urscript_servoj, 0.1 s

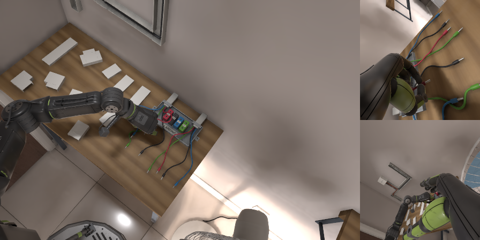R joints -6 69 40 139 -55 41 -109, 307 -168 384, -11 99 -1, 99 11 -1, 96, tips 15 -12 123, 21 106 124, 4 106 125, -13 107 122, -28 104 102. L joints 54 52 -47 93 78 -64 -39, 555 248 56, 25 11 -96, -45 90 -1, 0, tips 19 -37 107, 19 -53 109, 6 -46 61, -11 -43 55, -22 -42 50. Torso joints 400. Base. Camera 321 -88 1043, 33 27 -90, 80 -59 11
servoj([-0.1094, 1.1992, 0.6954, 2.4272, -0.9622, 0.7163, -1.8995]) # right
rq_move(0) # right
set_thumb([0.015, -0.012, 0.123]) # right
set_index([0.021, 0.106, 0.124]) # right
set_middle([0.004, 0.106, 0.125]) # right
set_ring([-0.013, 0.107, 0.122]) # right
set_little([-0.028, 0.104, 0.102]) # right
servoj([0.9440, 0.8997, -0.8271, 1.6318, 1.3573, -1.1180, -0.6743]) # left
rq_move(255) # left
set_thumb([0.019, -0.037, 0.107]) # left
set_index([0.019, -0.053, 0.109]) # left
set_middle([0.006, -0.046, 0.061]) # left
set_ring([-0.011, -0.043, 0.055]) # left
set_little([-0.022, -0.042, 0.050]) # left
set_torso([0.400])
set_base([0.000, 0.000, 0.0000])

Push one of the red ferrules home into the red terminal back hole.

servoj([0.9442, 0.8933, -0.8288, 1.6445, 1.2363, -1.0274, -0.7007]) # left
set_thumb([0.020, -0.052, 0.098]) # left
set_index([0.023, -0.037, 0.099]) # left
set_middle([0.006, -0.045, 0.061]) # left
set_little([-0.021, -0.042, 0.050]) # left
set_base([0.000, 0.000, -0.0001])
